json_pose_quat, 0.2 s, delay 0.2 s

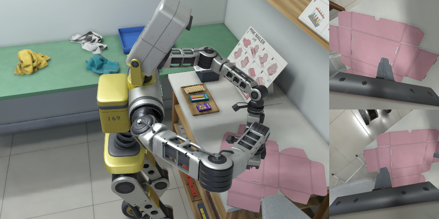R 421 -227 171, 4 14 -99, 23 96 15, 0. L 508 0 97, -9 -22 -97, 35 91 -24, 0. Base. Camera 33 -965 1121, 7 75 -66, 100 -9 0
{"right": {"position": [0.421, -0.227, 0.171], "rotation": [0.013, 0.117, 0.990, 0.073], "gripper": 0.000}, "left": {"position": [0.508, 0.000, 0.097], "rotation": [0.023, -0.183, -0.976, 0.117], "gripper": 0.000}, "base": [0.000, 0.000, 0.000]}

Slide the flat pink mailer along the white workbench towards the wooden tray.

{"right": {"position": [0.445, -0.163, 0.105], "rotation": [0.020, 0.160, 0.981, 0.105]}, "left": {"position": [0.507, 0.000, 0.060], "rotation": [0.023, -0.183, -0.976, 0.118]}}
